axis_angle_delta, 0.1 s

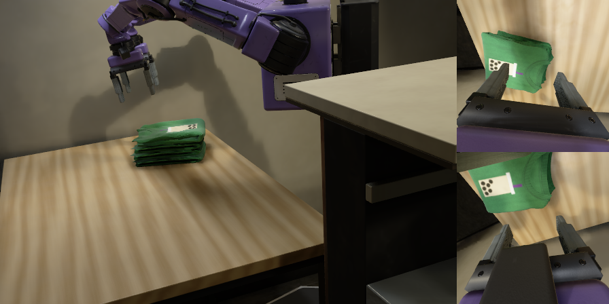R 548 -127 221, -15 -4 -99, 96 22 -16, 81. L 518 4 221, -15 -4 -99, 96 22 -16, 81. Base. Camera -43 1421 526, 20 -93 -32, -98 -18 -8

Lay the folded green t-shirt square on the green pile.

right position: -3.9 -0.6 2.9; rotation: 0.28 -0.92 -0.27 1.9; gripper: 8.7
left position: -3.9 -0.6 2.9; rotation: 0.30 -0.87 -0.40 1.9; gripper: 8.7
base: 0.0 0.0 0.0
